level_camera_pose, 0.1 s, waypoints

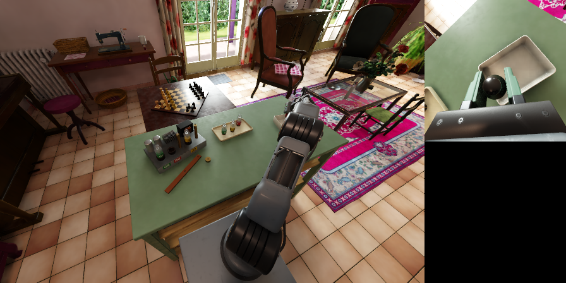R 446 520 739, 14 68 72, 98 3 -22, 32. Base. Camera 652, 0 72 69, 100 0 0
R611630435514568572598503478032 B500500500

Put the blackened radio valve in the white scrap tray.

R617635440518564574597501476000
